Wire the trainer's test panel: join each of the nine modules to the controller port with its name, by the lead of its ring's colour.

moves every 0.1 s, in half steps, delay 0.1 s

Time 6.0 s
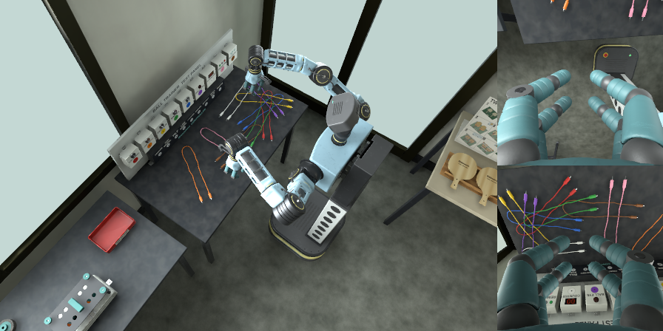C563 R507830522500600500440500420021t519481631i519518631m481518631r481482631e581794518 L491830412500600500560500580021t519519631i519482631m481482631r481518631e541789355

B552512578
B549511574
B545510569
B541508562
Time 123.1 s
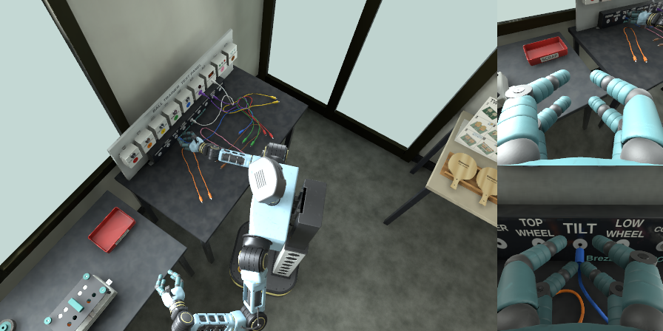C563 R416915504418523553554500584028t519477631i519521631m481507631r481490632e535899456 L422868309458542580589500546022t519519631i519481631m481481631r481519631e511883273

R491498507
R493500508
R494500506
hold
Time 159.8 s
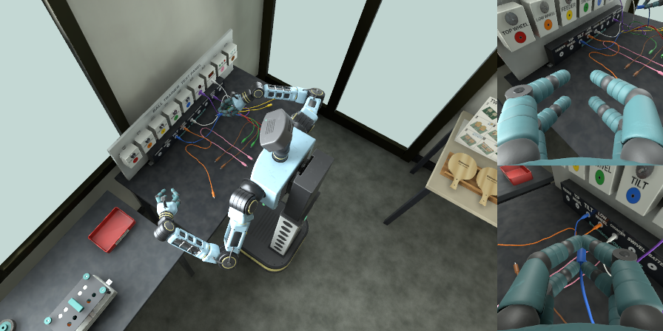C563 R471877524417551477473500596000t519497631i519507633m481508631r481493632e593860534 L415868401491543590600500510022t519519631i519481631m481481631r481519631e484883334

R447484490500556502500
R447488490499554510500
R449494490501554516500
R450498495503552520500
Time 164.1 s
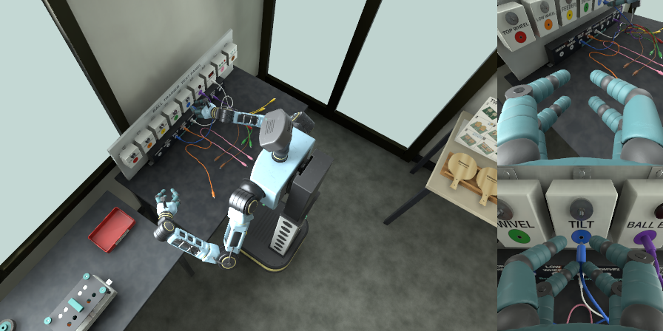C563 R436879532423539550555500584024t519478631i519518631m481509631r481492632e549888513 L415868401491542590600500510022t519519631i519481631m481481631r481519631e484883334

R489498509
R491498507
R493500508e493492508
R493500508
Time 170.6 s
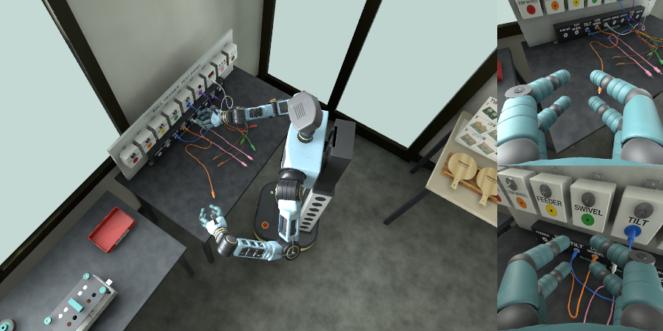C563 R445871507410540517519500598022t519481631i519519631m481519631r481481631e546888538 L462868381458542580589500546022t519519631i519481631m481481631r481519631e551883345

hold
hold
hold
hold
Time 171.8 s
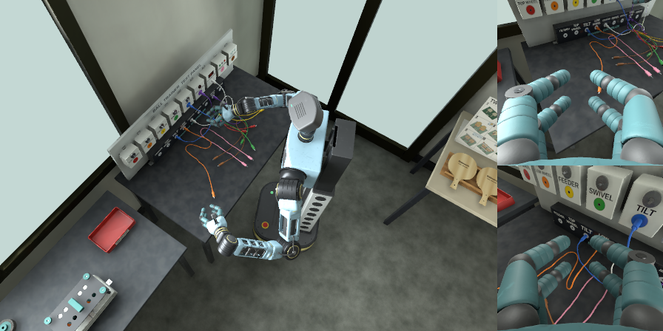C563 R459872509411545491490500599022t519481631i519519631m481519631r481481631e561885552 L462868381458542580589500546022t519519631i519481631m481481631r481519631e551883345

R556520508503448484500
R554522508503448484500
R550524507505448486500
R548526507505446486500
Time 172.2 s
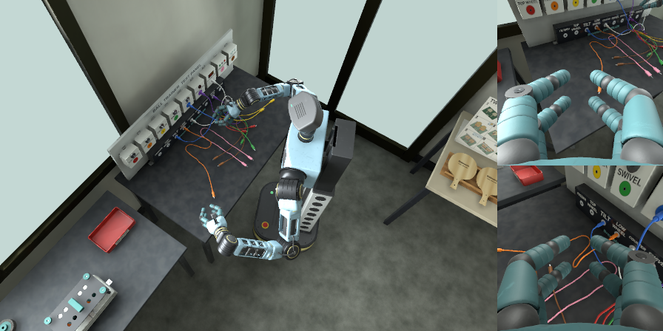C563 R467876510421553469463500593022t519481631i519519631m481519631r481481631e571875563 L462868381458542580589500546022t519519631i519481631m481481631r481519631e551883345

R546526507505446488500
R544528507505446490500
R544528507504446494500
R542530507502446496500
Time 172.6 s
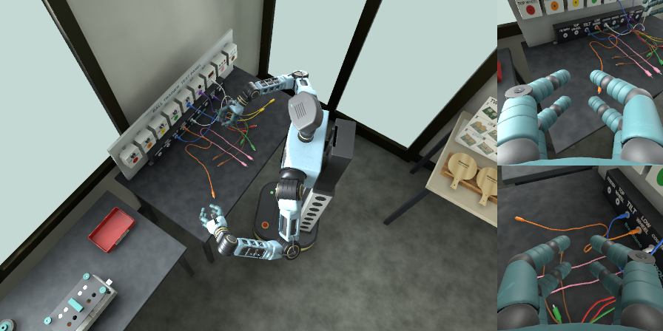C563 R474881510436559450438500579021t519481631i519519631m481519631r481481631e577865569 L462868381458542580589500546022t519519631i519481631m481481631r481519631e551883345

R542530507500446500500
R544532505498446500500
R544532505496446504500
R544532505494446504500
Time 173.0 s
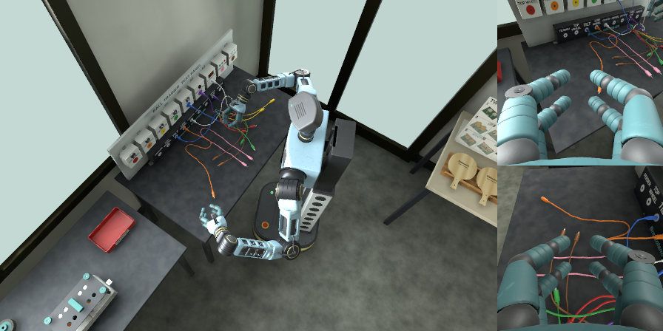C563 R481886511453559435419500558021t519481631i519519631m481519631r481481631e579863570 L462868381458542580589500546022t519519631i519481631m481481631r481519631e551883345

R544532507490446505500
R544532507488448505500
R544534507486448505500
R543534509486448505500
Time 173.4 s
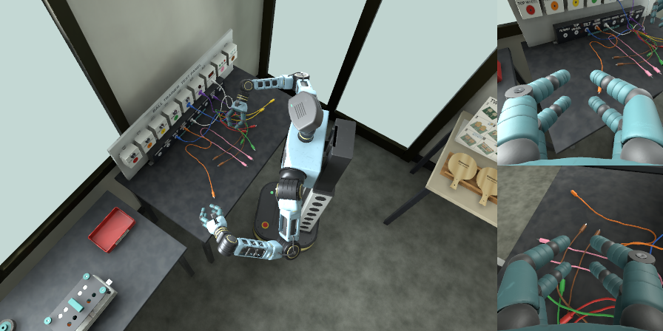C563 R488891512472555421406500533021t519481631i519519631m481519631r481481631e579867568 L462868381458542580589500546022t519519631i519481631m481481631r481519631e551883345

R543536509484448503500
R543534509482448503500
R544538507480450501500
R544538507480450501500
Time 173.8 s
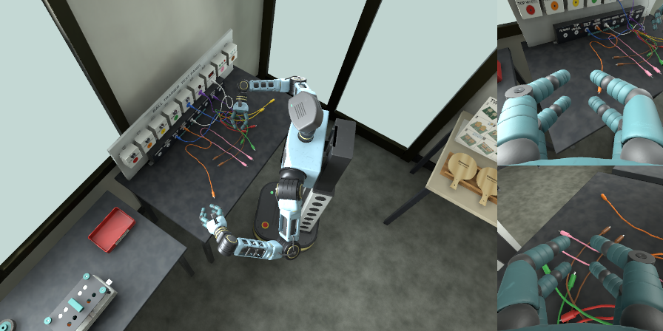C563 R495896513494547412400500507021t519481631i519519631m481519631r481481631e575872565 L462868381458543580589500546022t519519631i519481631m481481631r481519631e551883345

R546542505480450499500
R546546503482450497500
R546552499484450497500
R544558495486450497500e451518477
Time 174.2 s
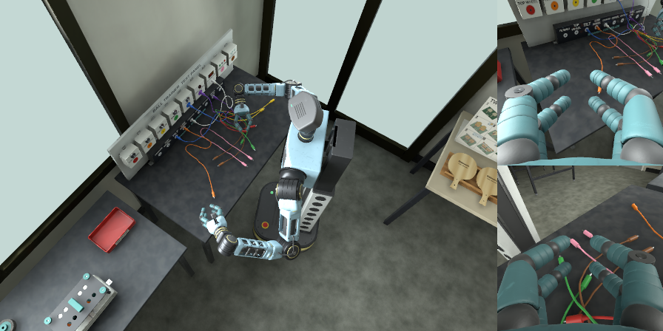C563 R502902514518537409402500480021t519481631i519519631m481519631r481481631e569876562 L462868381458543580589500546022t519519631i519481631m481481631r481519631e551883345

R539560487490456497500e453510483
R533556482494464498500e459502487
R523540484e472500492
hold
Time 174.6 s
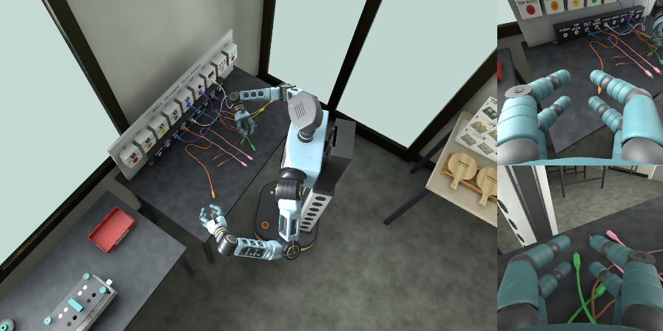C563 R508911512539531413409500459021t519481631i519519631m481519631r481481631e562879558 L462868381458543580589500546022t519519631i519481631m481481631r481519631e551883345

R506510496500496500500
hold
hold
hold
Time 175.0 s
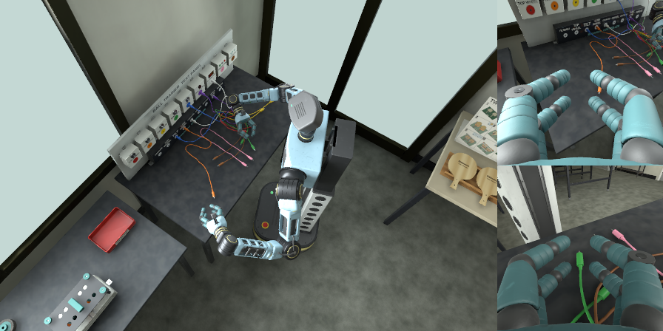C563 R509913511542531414410500456021t519481631i519519631m481519631r481481631e561879558 L462868381458542580589500546022t519519631i519481631m481481631r481519631e551883345

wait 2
R505514490500496500500t500503499i500496499m500496499r500504499
R509530483500494500500t500510497i500485495m500485495r500514495
R512542475500490500500t500504498i500494498m500494498r500506498e485510487
R514546473500490500500t500511496i500485494m500484494r500516494e483506491
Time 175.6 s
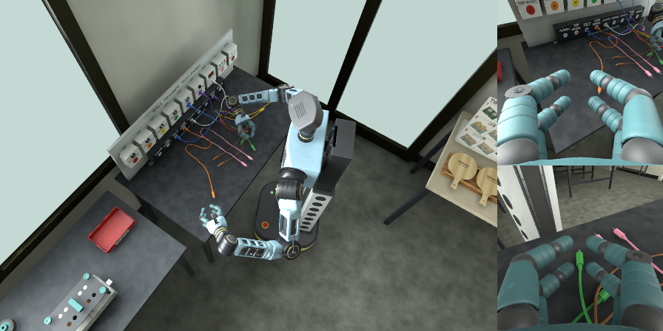C563 R510916509543531415411500454009t519487629i519512629m481512629r481488629e560879557 L462868381458542580589500546022t519519631i519481631m481481631r481519631e551883345

R514544475502492500500t500496502i500506503m500506503r500494503e486504493
R513540479
R511532483i500510504
R509526489t500497501
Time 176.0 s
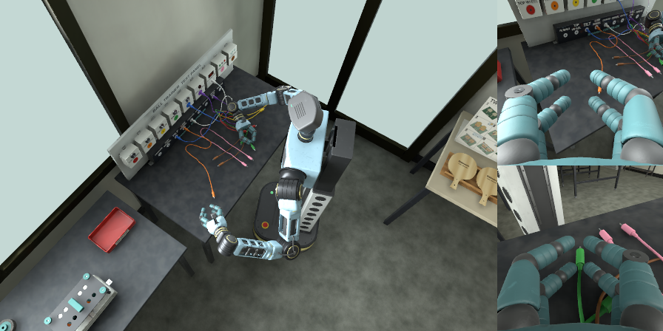C563 R512923506547531417413500451012t519485631i519513630m481514630r481486630e558880555 L462868381458542580589500546022t519519631i519481631m481481631r481519631e551883345

R507518492
Rm500501500
hold
Rm500501500
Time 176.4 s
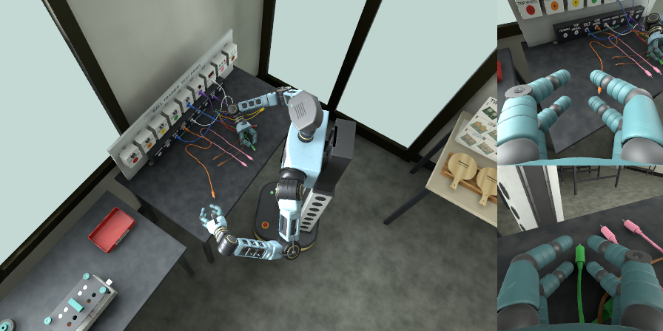C563 R512925505547531417413500451016t519484631i519516631m481516631r481484631e558881555 L462868381458542580589500546022t519519631i519481631m481481631r481519631e551883345

hold
hold
Rt500505500i500495500m500495500r500505500
hold
Rt500505500i500495500m500495500
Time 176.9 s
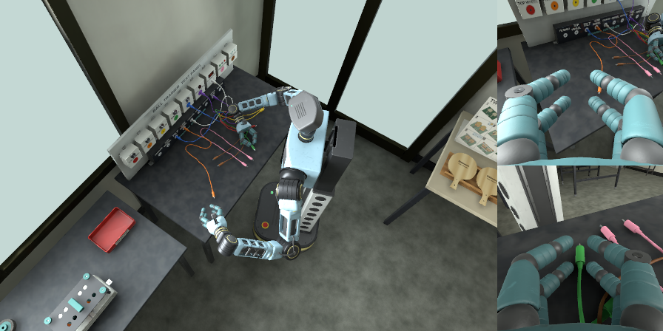C563 R512925505546532417413500451012t519486631i519515631m481515631r481484631e558881555 L462868381458542580589500546022t519519631i519481631m481481631r481519631e551883345

Rt500505500i500495500m500495500r500506500
Rt500505500i500495500m500495500r500506500
Rt500505500i500495500m500494500r500507499
Rt500505500i500495500m500494500r500508499
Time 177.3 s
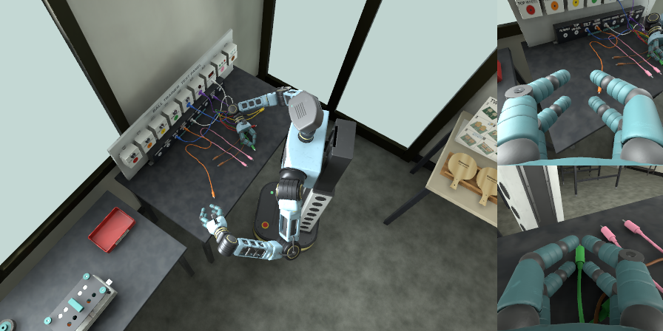C563 R512925504547532418413500450001t519492631i519509631m481510632r481486632e558881555 L462868381458542580589500546022t519519631i519481631m481481631r481519631e551883345

Rt500505500i500495500m500494500r500508499
Rt500506500i500494500r500506499
R502504500i500493499m500498499r500503498
Rt500505498i500493497m500492497r500509497
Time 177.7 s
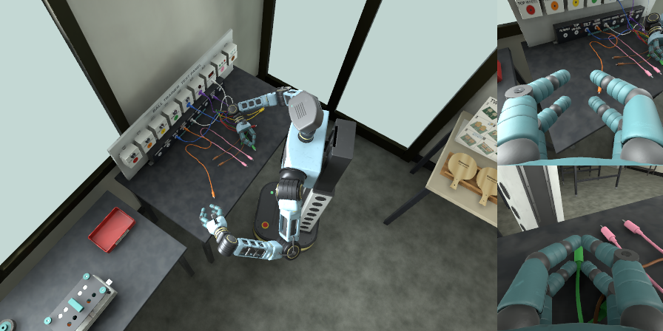C563 R512925504547531418413500450000t519495633i519508633m481508633r481488633e558881555 L462868381458542580589500546022t519519631i519481631m481481631r481519631e551883345

Rt500512493i500481490m500481491r500521491
Rt500520488i500470482m500470483r500532483
Rt500525484i500464474m500464475r500538475
hold
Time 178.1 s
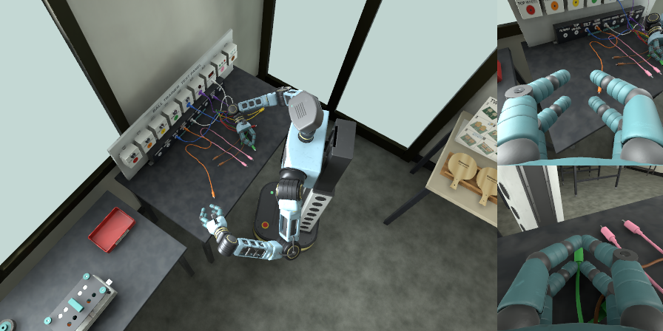C563 R512925504547531417413500451000t519497631i519507632m481506632r481490632e558881555 L462868381458542580589500546022t519519631i519481631m481481631r481519631e551883345

Ri500464474r500537475
Rt500523485
hold
R502498500
R502488500
R502474500m500465474
R502458502
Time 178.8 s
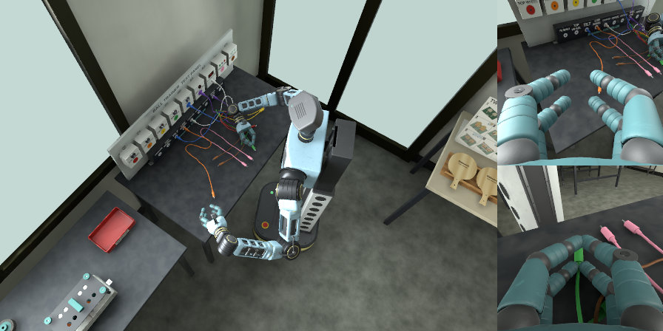C563 R512925504547532418413500451000t519497631i519507632m481506632r481490632e558881555 L462868381458542580589500546022t519519631i519481631m481481631r481519631e551883345

R504458502
hold
hold
R502494500
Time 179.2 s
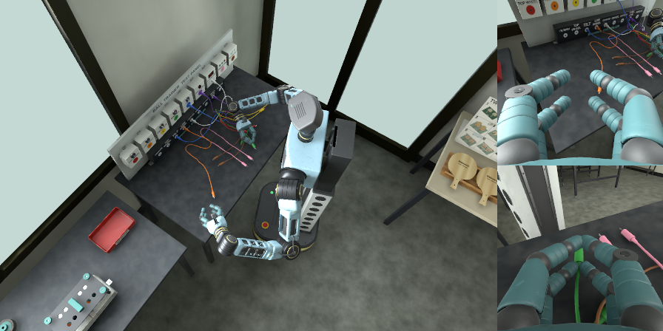C563 R512919504547532417413500451000t519497631i519507632m481506632r481490632e560880557 L462868381458542580589500546022t519519631i519481631m481481631r481519631e551883345

hold
hold
hold
hold
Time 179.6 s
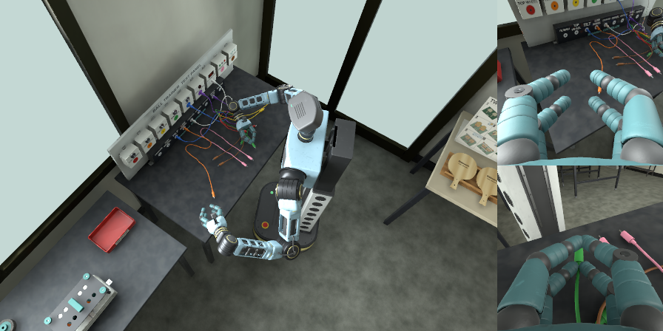C563 R512918504547531417413500451000t519497631i519507632m481506632r481490632e560880557 L462868381458542580589500546022t519519631i519481631m481481631r481519631e551883345

hold
hold
hold
hold
R496476504500502500500
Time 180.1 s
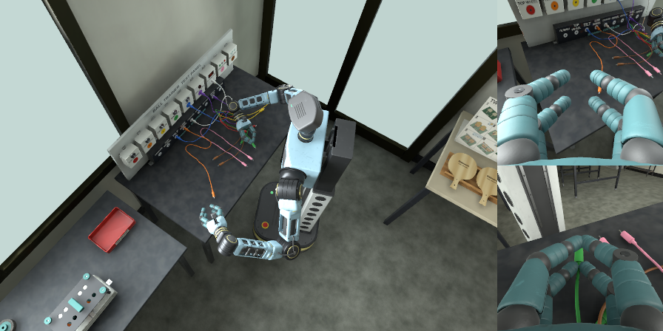C563 R512918504547531417413500451000t519497631i519507632m481506632r481490632e560880557 L462868381458542580589500546022t519519631i519481631m481481631r481519631e551883345

R489454507500508500500
R479442515504520502500
R469446520508532503500
R462456525512542505500
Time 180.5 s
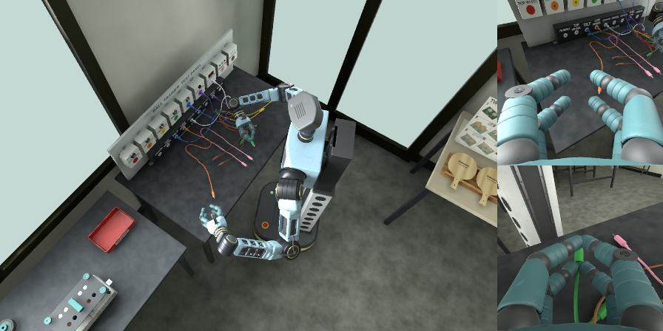C563 R510912506542532415410500456000t519497631i519507632m481506632r481490632e561878559 L462868381458542580589500546022t519519631i519481631m481481631r481519631e551883345

R460466527516546505500
R460472525518548505500
R462478524520548505500
R465482520522548503500
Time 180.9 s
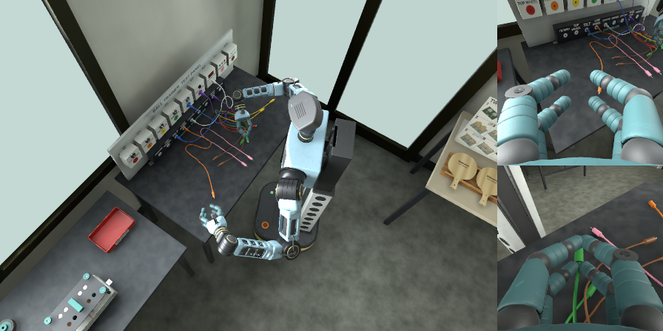C563 R503907509520541411402501478000t519497631i519507632m481506632r481490632e567873564 L462868381458542580589500546022t519519631i519481631m481481631r481519631e551883345

R465486518524548504500
R465486518526546502500e536452529
R467488518524546500500
R467488516524546498500
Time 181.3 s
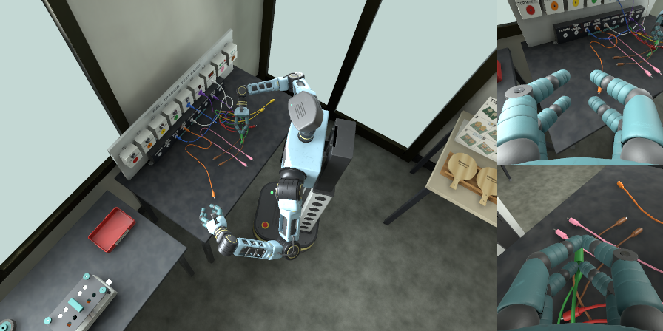C563 R497905512498552415400501503000t519497631i519507632m481506632r481490632e573867568 L462868381458542580589500546022t519519631i519481631m481481631r481519631e551883345

R467490516522548497500
R467488516522548496500
R467488516520548495500
R467490516519550493500
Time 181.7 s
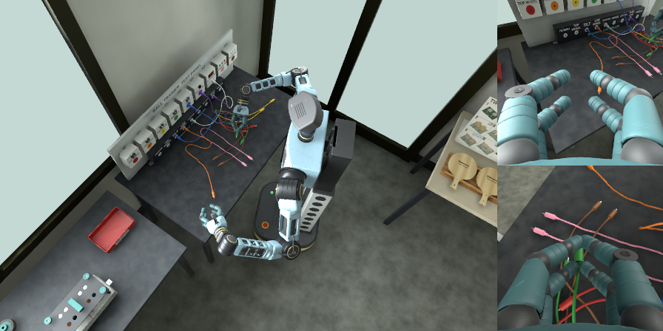C563 R491904515479563425404501528000t519497631i519507632m481506632r481490632e577860571 L462868381458542580589500546022t519519631i519481631m481481631r481519631e551883345

R465490518517550493500
R465490518515552493500
R465490520512552495500
R465492520508552497500
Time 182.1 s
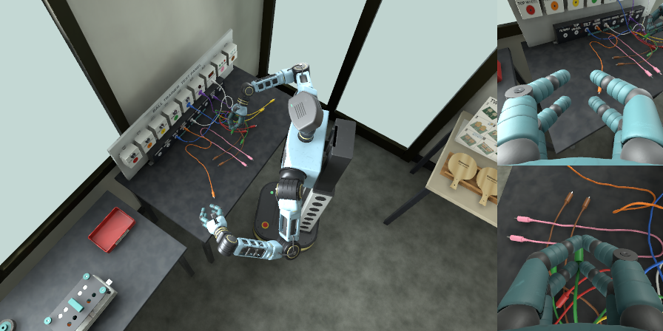C563 R485903518463570439415501552000t519497631i519507632m481506632r481490632e578855573 L462868381458542580589500546022t519519631i519481631m481481631r481519631e551883345

R465492520504552498500
R464494522502552500500
R464494524500554502500
R466496524498554506500
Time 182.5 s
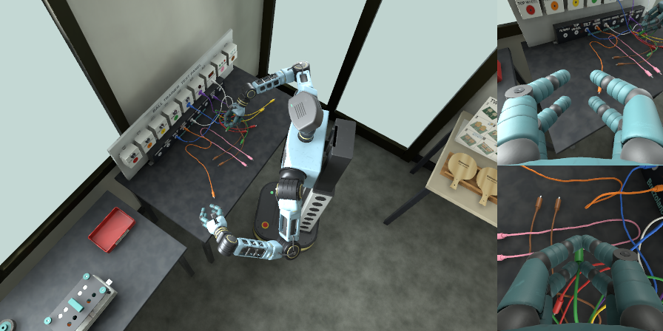C563 R479902521450573453432500574000t519497631i519507632m481506632r481490632e578853574 L462868381458542580589500546022t519519631i519481631m481481631r481519631e551883345

R468496524493552508500
R470500522493552512500
R470502522493550514500
R470504522493550518500
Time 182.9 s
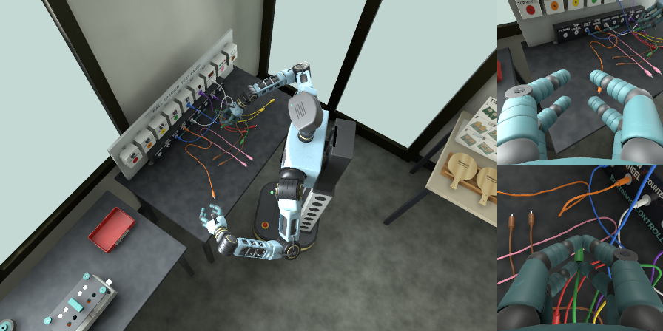C563 R474902525436569468455500589000t519497631i519507632m481506632r481490632e579854574 L462868381458542580589500546022t519519631i519481631m481481631r481519631e551883345

R472504522493550520500
R474506522494550524500
R474510522496548524500
R474514522496548526500
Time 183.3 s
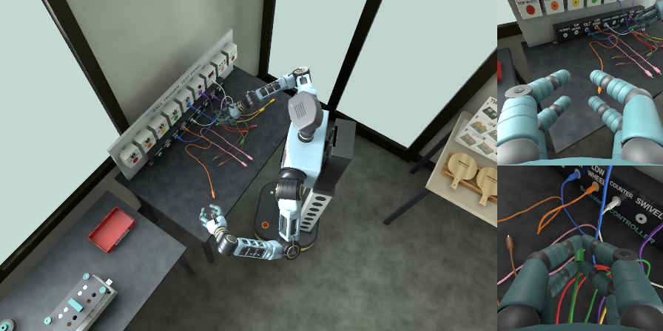C563 R469903529423561484479500598000t519497631i519507632m481506632r481490632e580860571 L462868381458543580589500546022t519519631i519481631m481481631r481519631e551883345

R476516522498548526500
R476518522500548528500
R478520523502548528500e510606408
R476522522504548526500e505602398
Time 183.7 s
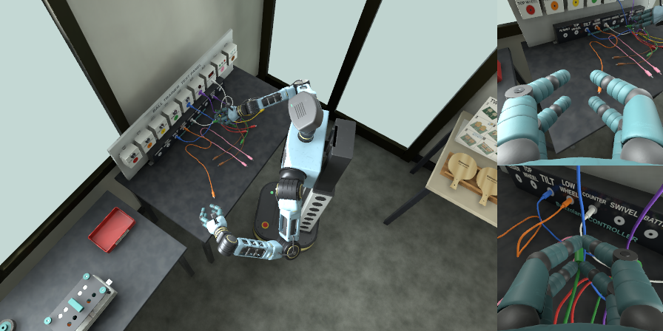C563 R464905533413550503504501600000t519497631i519507632m481506632r481490632e582875563 L462868381458543580589500546022t519519631i519481631m481481631r481519631e551883345

R474524522504548526500e495596389
R470526522506550524500e486590381
R468528522508550523500e474580378
R466530522509550521500
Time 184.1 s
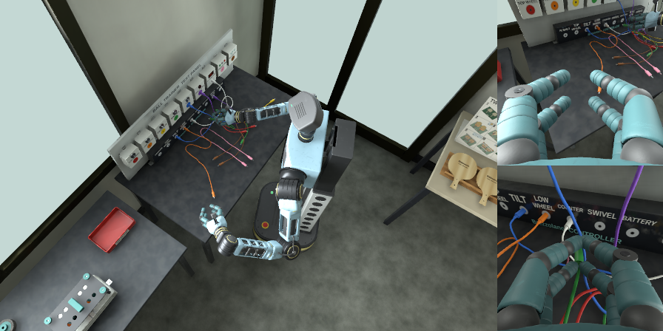C563 R460908537411537526528501596000t519497631i519507632m481506632r481490632e582890547 L462868381458543580589500546022t519519631i519481631m481481631r481519631e551883345

R462532524509546517500e454556375
R460532523507540513500e448542382
R462532522505534508500
R473524514
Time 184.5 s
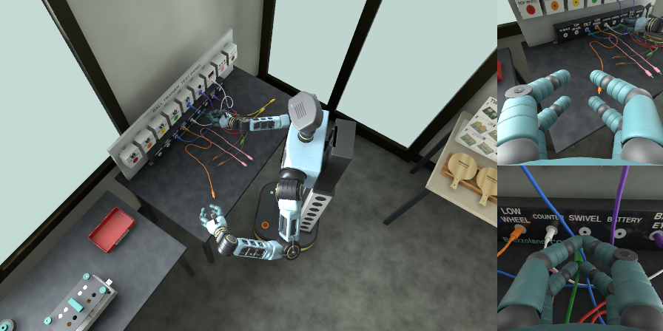C563 R454913541417528548550501587000t519497631i519507632m481506632r481490632e576899529 L462868381458543580589500546022t519519631i519481631m481481631r481519631e551883345

R485516509
hold
R500504502500502500500
hold
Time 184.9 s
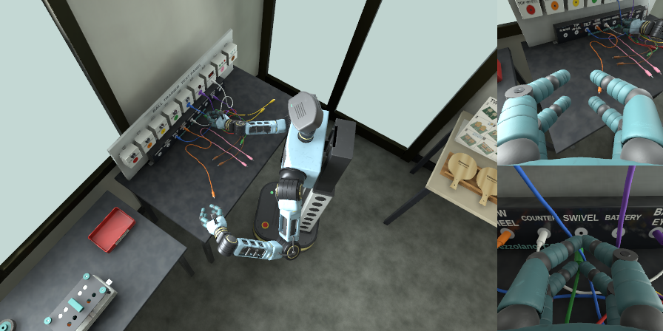C563 R451915543420526554556500583000t519497631i519507632m481506632r481490632e571901522 L462868381458542580589500546022t519519631i519481631m481481631r481519631e551883345

hold
hold
hold
hold
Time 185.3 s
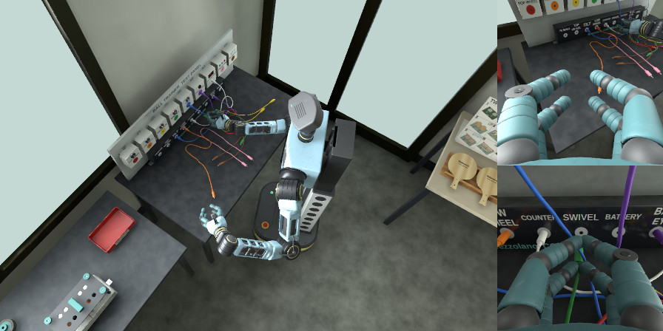C563 R451915543420526554556500583000t519497631i519507632m481506632r481490632e571901521 L462868381458542580589500546022t519519631i519481631m481481631r481519631e551883345

Rt500518489i500470480
Rt500492499i500506500m500477487r500524488
hold
Rt500490499i500506499r500524487
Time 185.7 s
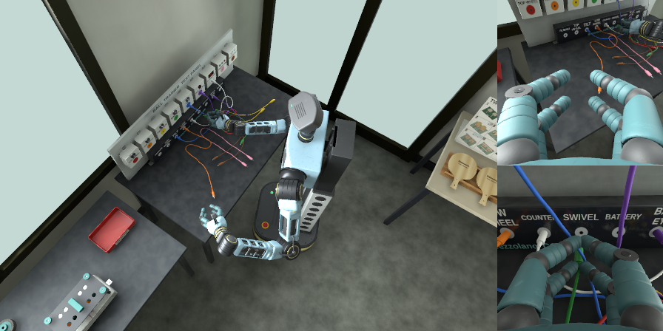C563 R451915543420526554556500583000t519494630i519508632m481506632r481490632e571901521 L462868381458542580589500546022t519519631i519481631m481481631r481519631e551883345

Rt500487501i500505499r500525487
Rt500488501i500505499
Ri500506499m500484492r500518492
hold
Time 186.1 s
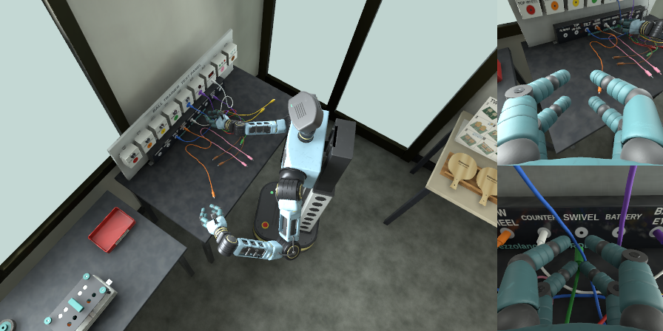C563 R451915543420526554556500583017t519480631i519514631m481506632r481490633e571901521 L462868381458542580589500546022t519519631i519481631m481481631r481519631e551883345

hold
hold
hold
R491498513498500498500
